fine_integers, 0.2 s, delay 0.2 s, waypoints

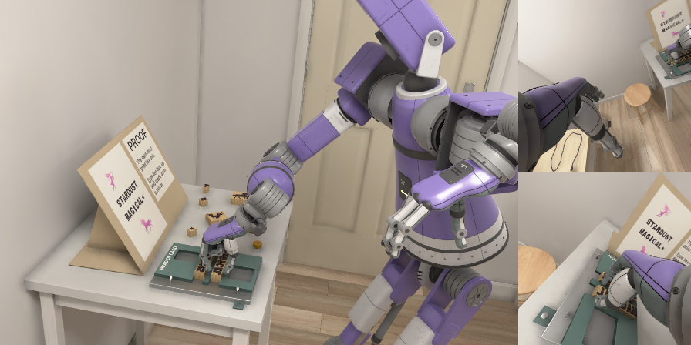R 467 -77 50, 0 0 -100, 87 -49 0, 15, tips 16 25 124, 16 67 126, 7 44 64, -10 43 57. L 269 359 363, 0 0 -100, -98 17 0, 96, tips 15 12 123, 21 -106 124, 4 -106 125, -13 -107 122. Base. Camera 746 893 747, -32 -86 -40, -94 32 8
46683,-7696,4984,27135,15790,48,1518,1559,2537,12449,1569,6689,12603,669,4421,6391,-999,4282,5676,26895,35918,36285,-20171,24047,12,9600,1505,1201,12308,2106,-10570,12422,398,-10623,12529,-1253,-10689,12155,0,0,0

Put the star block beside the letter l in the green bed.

47292,-15288,5984,24688,19539,-6,1946,1559,2236,12450,1469,7089,12503,570,4302,7335,-996,4030,6539,26797,35869,36222,-20204,24044,56,9600,1501,1197,12309,2111,-10564,12424,397,-10618,12530,-1256,-10692,12154,8,56,-1
